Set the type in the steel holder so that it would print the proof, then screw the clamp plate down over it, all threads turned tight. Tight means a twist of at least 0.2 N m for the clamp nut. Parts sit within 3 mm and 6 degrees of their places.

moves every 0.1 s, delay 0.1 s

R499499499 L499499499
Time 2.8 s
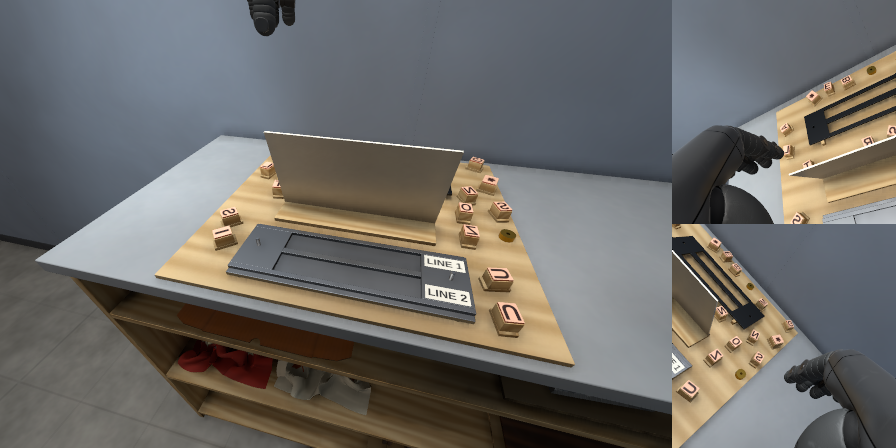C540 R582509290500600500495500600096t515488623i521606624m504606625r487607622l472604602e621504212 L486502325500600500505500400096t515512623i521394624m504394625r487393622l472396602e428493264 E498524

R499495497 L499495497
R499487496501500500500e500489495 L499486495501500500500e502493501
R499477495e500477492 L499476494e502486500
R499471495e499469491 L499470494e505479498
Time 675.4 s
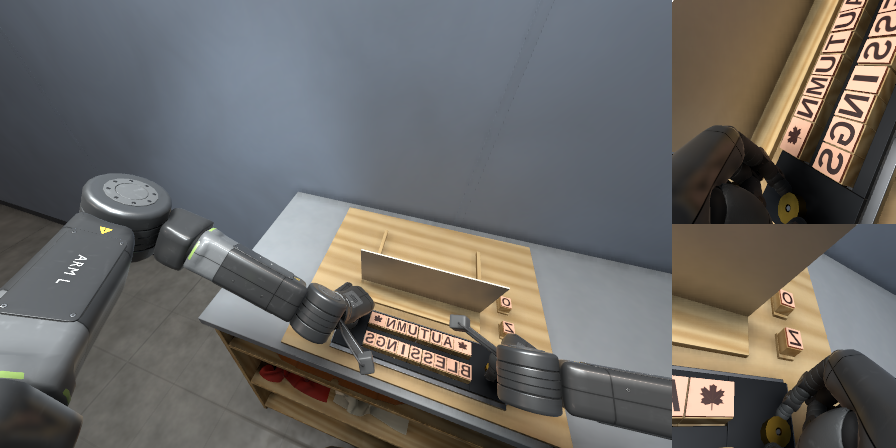C543 R579646302499600501587501549010t514530624i516564625m506544565r490540558l479540553e627578259 L507646326489598518413499451009t516470624i515434625m507456566r490459559l479460554e424558318 E507542

R499500499499554499500e477516533 L498500499499553499500t500492498i501509498m500499498r500499498l500499498e500460500
R499500499499544499500t503510497m500501498r499501499l500501499e483500530 L498499499499543499500t500491497m500499498r500499498e513462501
R500499499500524499500 L499498500499523499500t500490497i502510498
Rt503509498i501493498r500501499l500501499 Lt499494499i501506499r500499499l500499499
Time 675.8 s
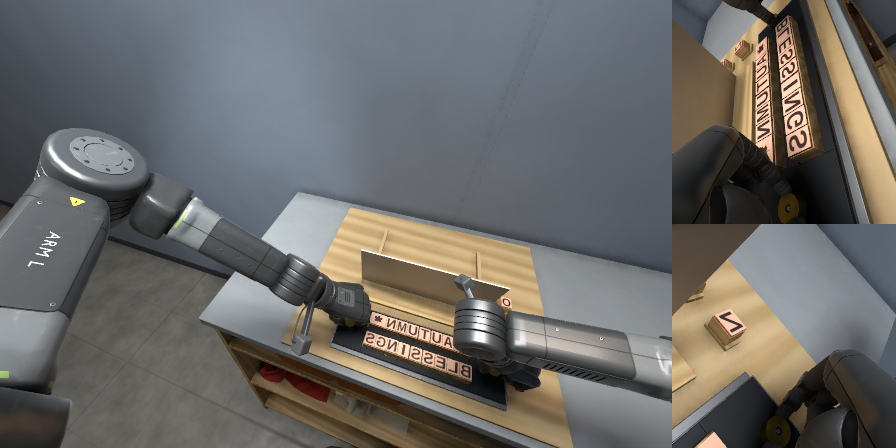C543 R579646301500600500600500494010t515530624i516565625m506545563r490541557l478541552e621582268 L507646326500598521400499505010t516470624i515435625m507455563r490458557l478459552e425546317 E507542

Lt499496499i501503499m500500501r500499500
Rt503510497i501492498r500501499 Lm500501502r500500501l500500501
Lm500501503r500501502l501501502
Lr500501502
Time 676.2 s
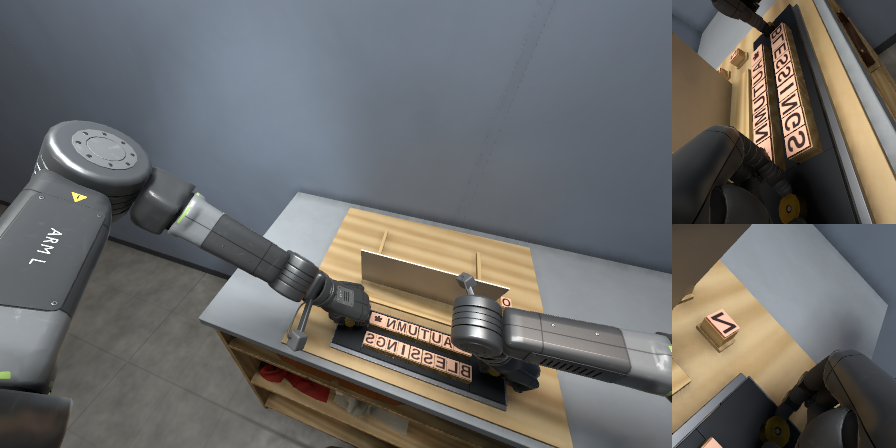C543 R579646301500600501600500492010t516530624i516565625m506545563r490542556l478542551e620581269 L507646326501598520400500507010t516471624i516435625m507456564r490457557l478458552e426544318 E507542

R500500499
hold
hold
R500500499500481500500t501506499i500495499 L502500499500482500500t499498500i500502500e481528498
R500500499500462500500t500501500i500499500 L502500499500463500500t500499500i500501500e473551495
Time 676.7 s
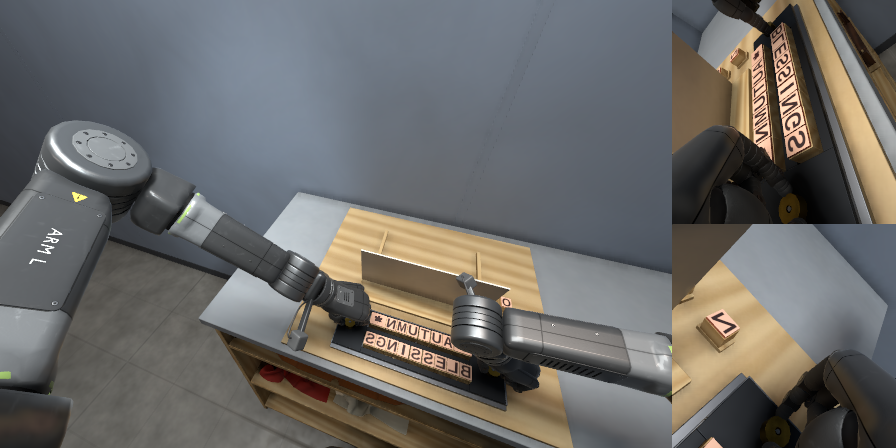C543 R579646301500600501600500495010t516530624i516564625m506545563r490543556l478542551e620581269 L507646326500598521400499505010t516471624i516435625m507456566r490458559l479459553e427544318 E507542

R500500499500451500500t499499500i500501500 L501499500501451500500t501499500i500498500
R500500499500445500500t499499500i501502500 L501499501501444500500t502500500i500497500e506551498
R500500499500441500500t499498500i501502500e526474459 L502499502501440500500t502501500i500497500
R500500499500439500500 L502499502501439500500
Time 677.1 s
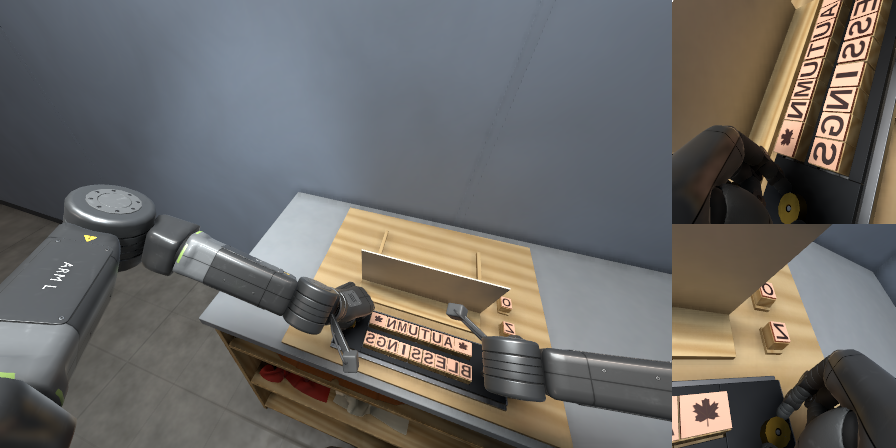C543 R579646302500600500580500560013t517528624i516567625m506545562r490543556l478542551e627574261 L508646326487598515421499439013t516472624i516433625m507456566r490458559l479459553e421564316 E507542

R500500499500438500500t498498500i500502500 L501499502501439500500t500502500e547529502
R499500498500438500500t498498500 L499500501501439500500t500502500m500500502r500500501l500501501e550523500
R499500498500445500500 L499499501501446501500r500500502
R498500499500455501500t498499499 L498499501500456501500t500501500m500501504l500500502
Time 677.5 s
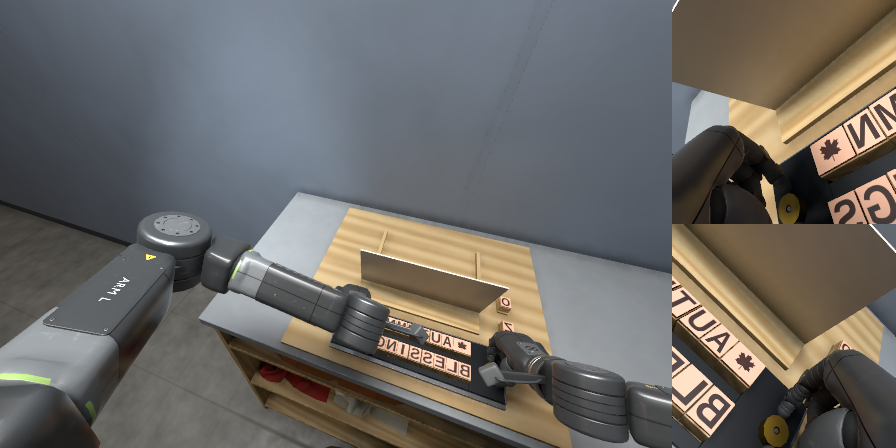C543 R579646302501600499507501600016t516526624i515568625m506545562r490543556l478542551e636564241 L507646327480598501494500400016t516474624i516432625m507456567r490458559l478460554e438577317 E507542

R498500500500463501500 L497500501500463501500t499501500i499499500m499501505r500500502l500500502e526514495
R498500500500467501500t500502500m500499511r500498510l501497509 L497500501500467501500t499497500i499500501m499500506r500501506l501501505e525503498
R498500500501476501500t500503501i499498501m500499512 L499499500500476500500t499496500i499503501e519496500
R499500500501486501500 L499499500500487500500i500505500e512494501
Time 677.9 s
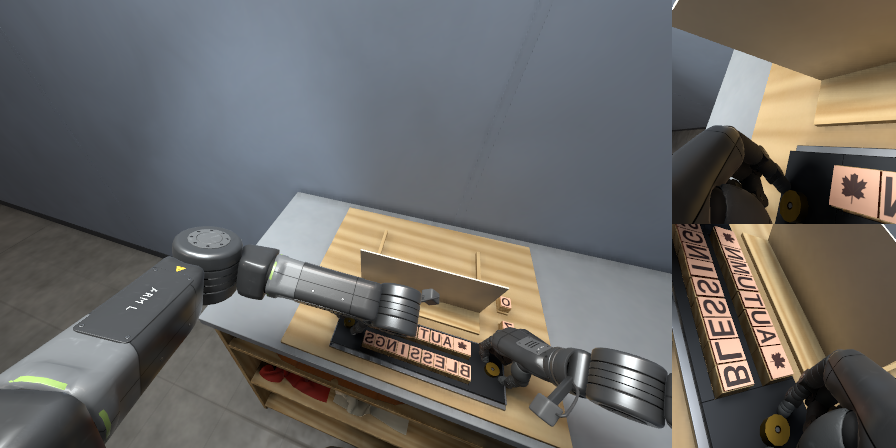C543 R579646302500600499457501590015t515526624i516568625m506543569r490541561l479539556e637559232 L507646327481598491544500410015t515474624i515431626m506457573r490459564l479461558e449582316 E507542

R498500499500501500500t500503500i500497500 L499499500500502500500t500496499i501505499e504487504
R499501499499514500500t500504499i501496499 L499499499500514500500t500493498i501508497m500500498r500500498l500500499e497485505
R499501498499526500500t501508498i501492498m500500498r500500498l500500498 L499499498500526500500t501489497i502512497m500500497r500500497l500500497
R499501499500535499500t502511497i502489497m500500497r500500497l501500497e499511508 L500499498500536500500t500493498i501508498m500500497
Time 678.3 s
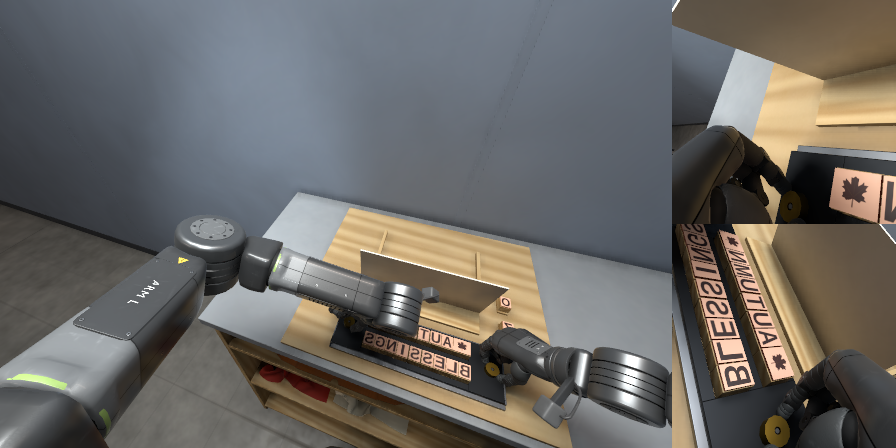C543 R578646302499600500463500593011t514528624i515566625m506544574r490541566l479539560e637559232 L507646327481598492538500408010t515470624i515433625m506456573r490459565l479461559e451578317 E507542

R499500500500542499500i501490497m500500497r500500497 L500499498500542500500t500497499i501505499m500500497r500500497l501500497
R500500500500549500500m500500497r500500497l501501497 L500499498500548500500m500500497r500500497
R500500500500555500500m500500497r500500497 L499499498500553500500m500500497l500499498
R500500500500558499500m500500497r500500497l500500498 L498499498500556499500t499495499i500505499m500500497r499499498e457474500
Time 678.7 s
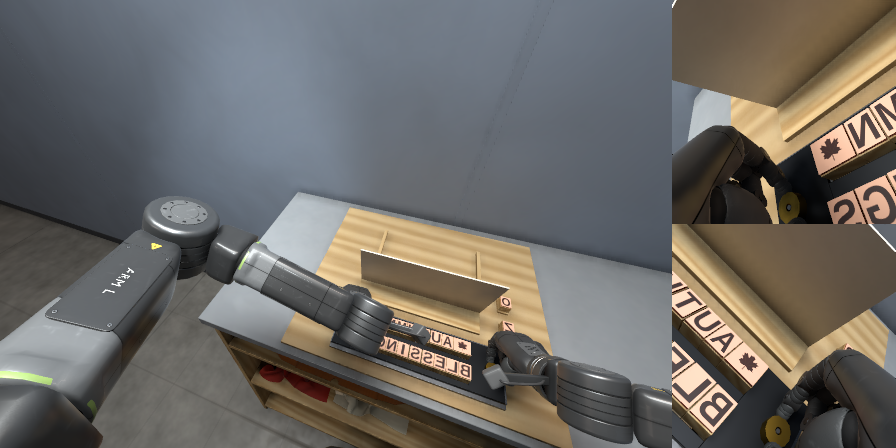C543 R578646302499600500523501597009t515530624i516564625m506544570r490541562l479539556e636564238 L507646327479598505476500403010t516470624i516434625m506456569r490459561l479461555e441571319 E507542

R499500499500559499500t502510498i501491498m500500497r500500497l500500498 L497499498500557499500t499494499i500506499m500500497r499499498l500499498
R500500499500558499500e474527551 L497499498500557499500t499493498i501507498m500500497r500499497e464468495
R500500499499558499500m500500497r500501497l500501498 L497499498500557500500t499492498i501508498m500500497l500499498
R500500499499556499500 L497500499499555500500t499491498i501509498m500499498r500499498
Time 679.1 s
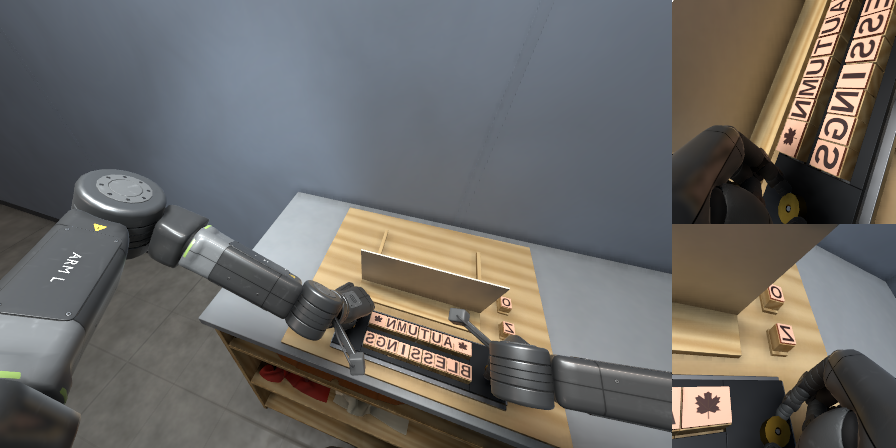C543 R579646302499600501591501541010t514529624i516564625m507544566r490541558l479540553e626578262 L507646326491598520409499459009t516470624i515435625m506456565r490458558l479459553e424556318 E507542

R500500498499549499500t502508498i500494498m500500498e479513528 L498499499499549500500t499493498i501508498e504464501
R500500499499516499500t501503499i500497499m500500501r500500501 L500499500499516499500t500497499i501503499
R500500499500480499500t500499500i500501500m500500502r500499501l500499501e506485499 L502499500500479499500t500501500i500499500m500501501r500501501l500501501
R500500498500456500500t500499500 L502499500500455500500i500498500e485554495
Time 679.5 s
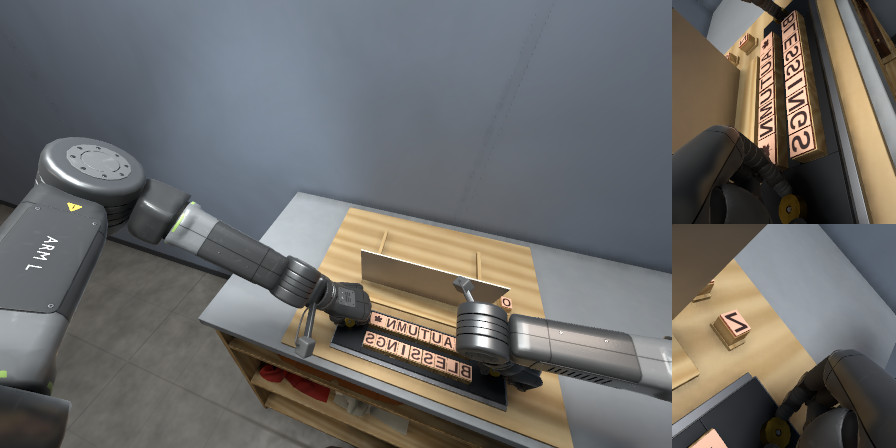C543 R579646301500600500600500509011t515529624i515564625m507544565r490541558l479540552e621580268 L507646326498598520400499492011t516471624i515436625m506455564r490458557l478459552e423549317 E507542

R500500499500445500500t499498500i500502500 L502499501500445500500t501500500i500497501e505550498
R500500499500442500500t499498500i501502500 L502499502501441500500t501501500i500497500
R500500500500439500500t499498500 L502499503501438500500e538538502
R499500500500438500500 L501499503501438500500e547533501
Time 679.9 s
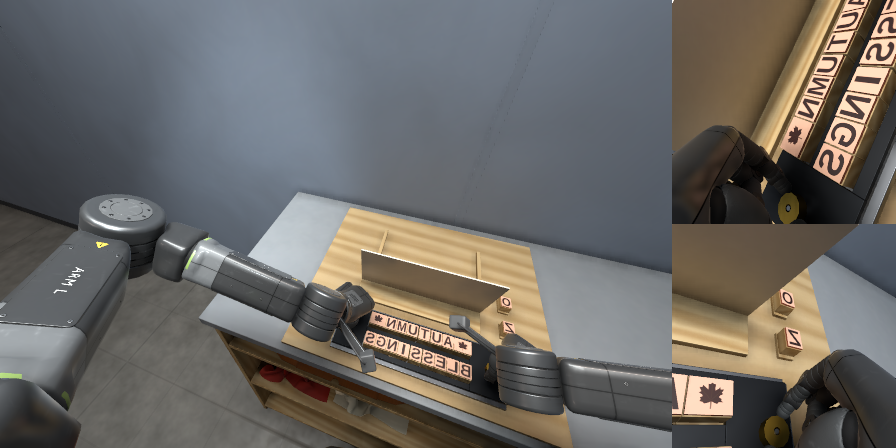C543 R579646302500600500567500574014t515527624i516567625m507544567r490540558l478539553e630572258 L508646326484598513433499426013t516472624i515432625m506456565r490459558l478460553e423568317 E507542

R499500499501438500500t498498500i500501500 L500499503501438500500e551525500
R498500498501444501500 L499499502501444501500t500502500m500500504r500500502l501500502
R498500498501454501500i500501500 L498499501501454501500m500500505l501501502e536519495
R498500499500461500500 L498499501501462501500m500500506r500502503l501502503
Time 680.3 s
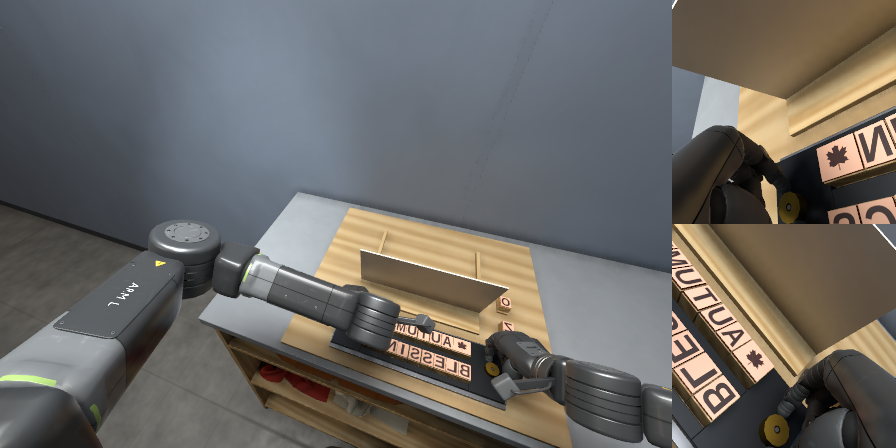C543 R578646302500600499492501600015t515526624i516568625m507544567r490540558l478539553e636562237 L507646327480598497508499400015t516473624i515431625m506457567r490459559l479460554e441580317 E507542

R499500500500466500500t500500501i499503501m500500508r500500507l501500506 L498499502501466500500t499500500m500500506r500501506l500501505e525505497
R499500501501475501500t500504501i499499501r500500508 L499499501500475500500t499497500i500503500e520496500
R499500501501485501500t501503500i500500501 L500499501500486500500e513492502
R499500500500499500500t501509498i501493499m500500499r499500500l500501500 L499499500500500500500i500503500e505488504
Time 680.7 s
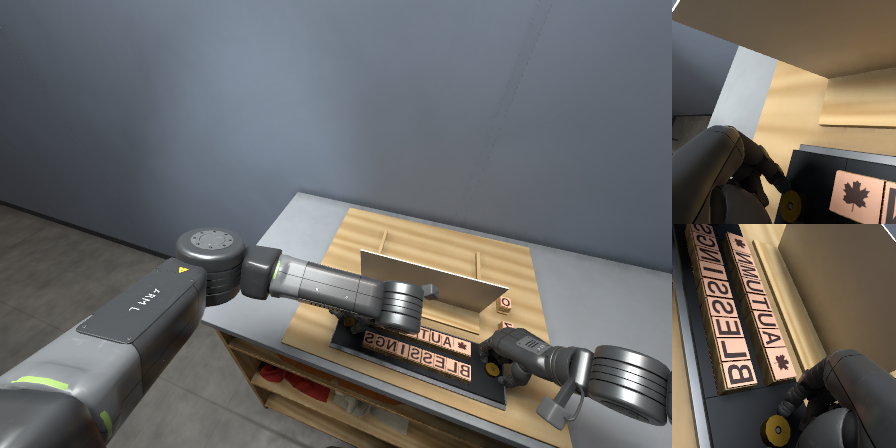C543 R578646301500600500453500588015t515526625i515569625m507544574r490540565l479539559e637559232 L507646327482598490548500412013t515473624i515432625m506457574r490460565l478461559e450583315 E507542

R499501500500512500500t500514496i501488497m500500497r500500497l500500497 L499499499500513500500i500501500e497486505
R499501499500525500500m500500497 L499499499500526500500t501496499i501506499m500500498r500500498l501499499
R499500499500534500500t501511497m500500497r500500497l501500498e498511506 L500499498500535500500t501491498i501510498m500500497r500500497l501500497
R500500500500541499500i501491498m500500497r500500497l501501498 L499499498500541500500m500500497r500500497l501500497
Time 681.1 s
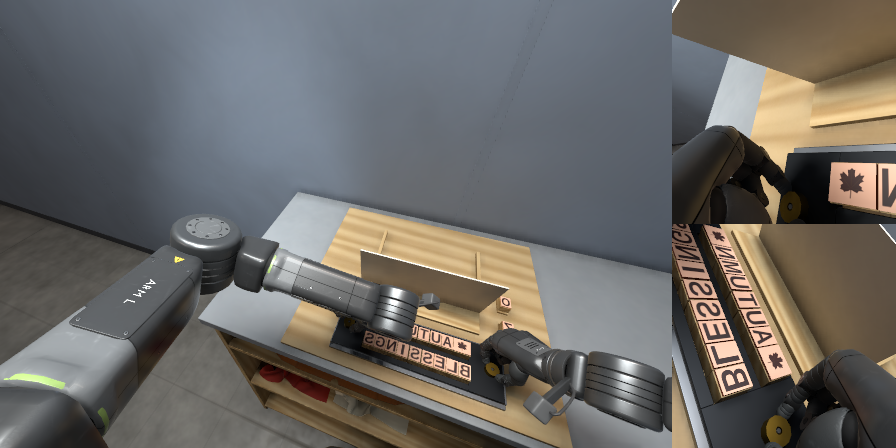C543 R578646301499600499473500596009t514530624i515565625m507544571r490540563l479539556e637559232 L507646327480598494527500404011t516471624i516434625m506457573r490460565l479461559e449578317 E507542

R500500500500548499500m500500497l501501498 L499499498500547500500t500491498i501510498m500500497r500500497l501500497
R500500500501554499500t503510498m500500497r500500497l500500498 L499499498500552500500t499491498i501510497m500500497r500500497
R500500500501558499500m500500497l500500498 L499499497500556499500t499490497m500500497r500500497l500500498
R500500500500558499500m500500497r500501497l500500498e479528554 L499499497500557499500i502510497m500500497r500500497l500500498e458472498
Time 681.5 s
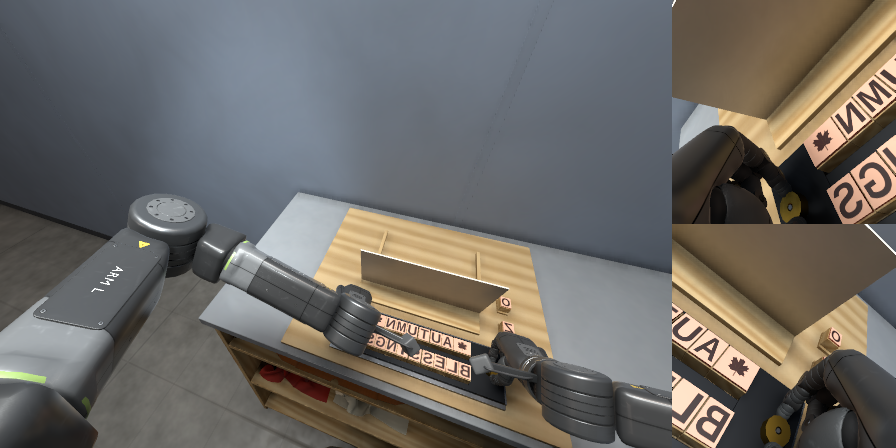C543 R579646302499600500541500591010t514530624i516565625m507544567r490540559l479540554e635567242 L507646327480598509459500409009t516470624i515435625m507457569r490460561l479461555e437570319 E507542

R500500500499558499500 L498499498499557499500m500500497l500500498
R500500500499558499500t504510497m500501497l500501499e473524546 L498499498499557500500e476462497
R500500499500556499500i501493498r499501499l500501499 L498499498499555500500m500500497r500499498l500499498
R500500499500552499500t504509498i501494499e479514529 L499500497499551499500t499492498i501509498l500499499e507459501
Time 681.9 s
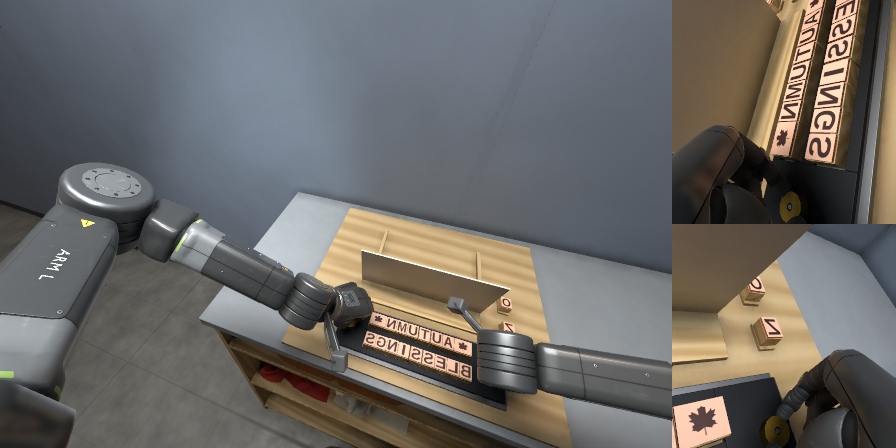C543 R579646301499600500594501534010t514530624i516564625m507545564r491541557l479541552e626578261 L507646326492598520406499466008t516469623i515435625m507457565r491460558l479461553e423557317 E507542

R500500499500521499500t501504499i500497499m500500501r500501500e491500516 L501499498499520499500t499497499i500504499m500499500r499500500
R500500500500482499500t499500500i500501500m500499502r501499501l500499501 L502499498500482499500t499501500i501500500m500500502r500501501l500501501
R500500499500456500500t500499500i500501500e517480483 L502499499500455499500t498501500i500499500e484555495
R500500499500446500500t499499500i500502500 L502499500500445499500t499501500i500497500
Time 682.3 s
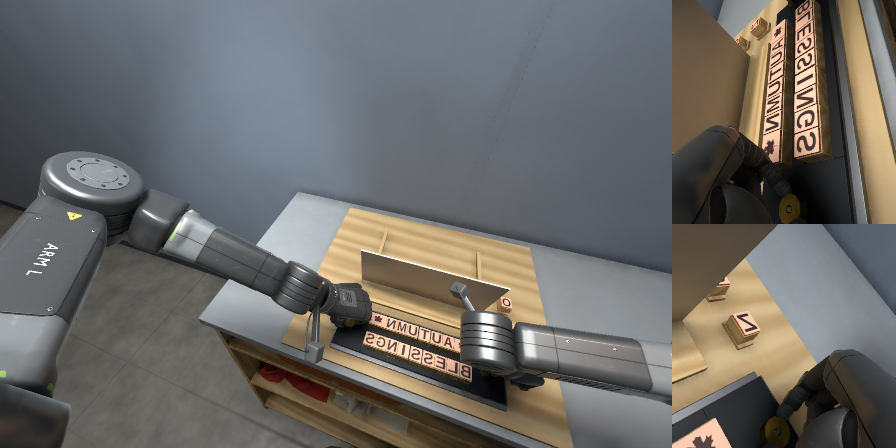C543 R579646301500600501595500532012t515528624i515566625m507544565r491541557l478540552e625577265 L507646326493598519405499468011t515471624i515434625m507457565r491460558l478461553e420559316 E507542

R501500499500441500500t498498500i500502500 L503499502501440500500e525545501
R501500499500439500500t498498500 L502499502501439500500t500501500i500499500e539536503
R500500499500438500500 L501499502501438500500i500499500e547531502
R499500499500438500500t498498500 L501499502501439500500t500502500m500500503r500500503l501500502e550526500
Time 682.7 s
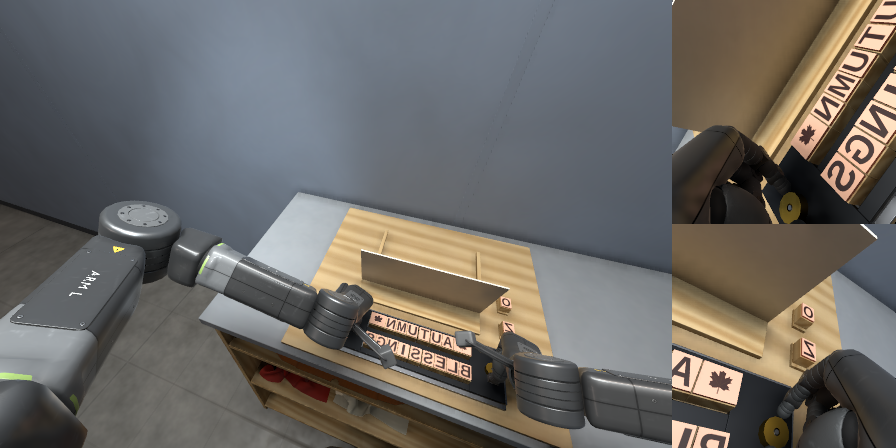C543 R579646302500600500549501587014t515527624i515568625m507544565r491540558l478540552e632569252 L507646327482598509451499413013t515472624i515432625m507457566r491461558l478461553e428571317 E507542

R498500499501444500500i500501500 L500499501501444500500t500502500
R498500499501454501500 L499499501500454500500m500500503r500500502e535521494
R497500499500461501500i501501500 L498499501500462501500t500502500m500500502r500500502l500500503
R498500500500466500500t501500500i500502501m499500508r499500506l501499506 L498499501500466501500t500500501m499500506r499499505l500500505e526505497
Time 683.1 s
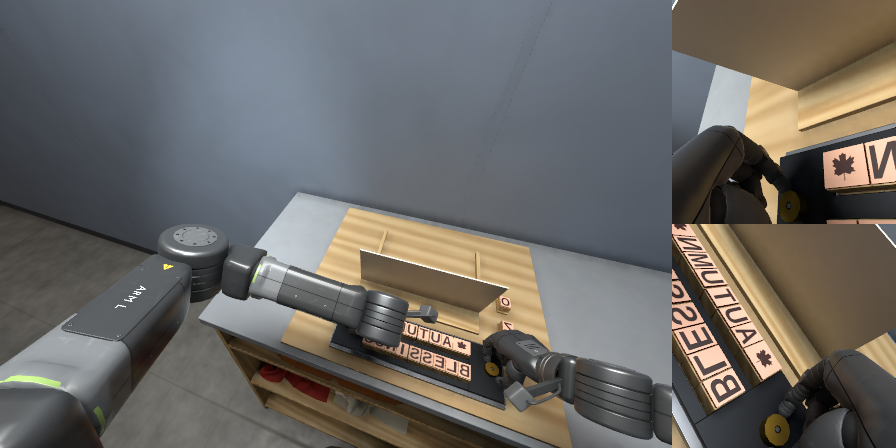C543 R578646302500600499479501598015t514526624i515568625m507544565r491540558l478540552e637561235 L507646327480598495522499402015t515474624i515431625m507457569r491461561l479461555e444582316 E507542

R499500501501475501500t501503500i500498501m499500510r499500508l501499507 L499500500500475500500t500497501i500503501e520495501
R500500500501485501500 L500499501501486500500e513491502
R499500499500499500500t501503500i500496500m500500503r500500503 L499499500500500500500t500497500i500504500e505487504
R499500499500512500500t501503499 L499499499500513500500t500497499i500503499e497486505
